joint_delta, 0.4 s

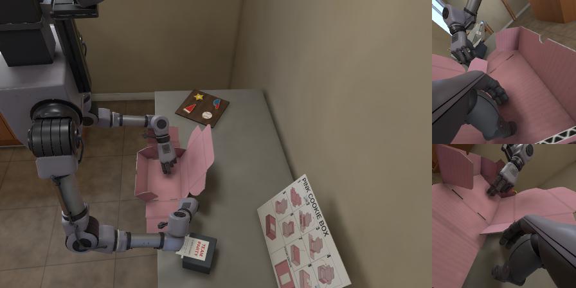R joints -6 19 79 -110 60 75, 402 -207 48, 27 8 -96, 23 96 14, 41, tips 15 19 124, 23 74 126, 5 75 126, -11 40 66, -27 38 60. L joints -6 1 82 -140 75 79, 343 74 18, 10 -1 -100, -1 100 -1, 41, tips 15 -19 125, 23 -75 126, 5 -75 126, -11 -40 66, -27 -38 59. Torso joints 579. Base. Camera 266 -819 1252, 22 61 -76, 97 -24 8

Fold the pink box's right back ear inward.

R387438655401396489501t500500500i500501500m500501500r500500501l500500500 L500505471521485477504t500504500i500499499m500500500r500500499l500500500 T499 B500500500
